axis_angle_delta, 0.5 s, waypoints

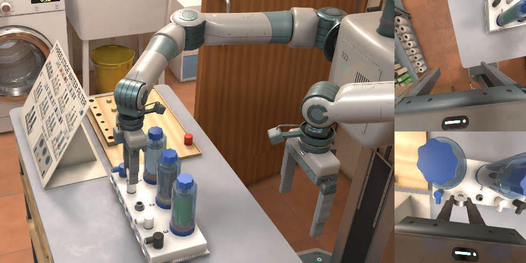R 721 -95 102, 1 0 -100, -5 100 0, 38. L 467 354 306, 0 0 -100, 0 -100 0, 128. Base. Camera 1021 1113 1110, -31 -76 -57, -94 34 6

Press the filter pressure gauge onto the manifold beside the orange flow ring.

right position: 0.0 0.1 0.1; rotation: -0.28 0.24 -0.93 0.5; gripper: 4.9
left position: 0.1 0.0 0.0; rotation: 0.99 -0.12 -0.08 0.1
base: 0.0 0.0 0.0
